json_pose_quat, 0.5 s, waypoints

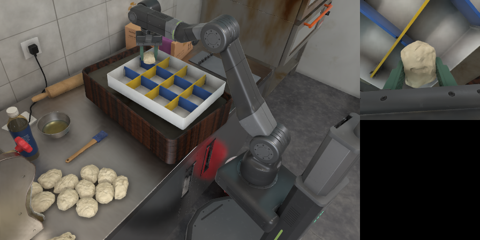R 697 113 1032, 0 -1 -100, 49 87 0, 48. Base. Camera -266 757 1766, 53 -48 -69, -61 -79 8
{"arm": {"position": [0.697, 0.113, 1.032], "rotation": [0.002, 0.254, 0.967, -0.002], "gripper": 0.048}, "base": [0.000, 0.000, 0.000]}

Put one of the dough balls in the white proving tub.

{"arm": {"position": [0.698, 0.113, 1.010], "rotation": [0.014, 0.256, 0.966, 0.012], "gripper": 0.062}}
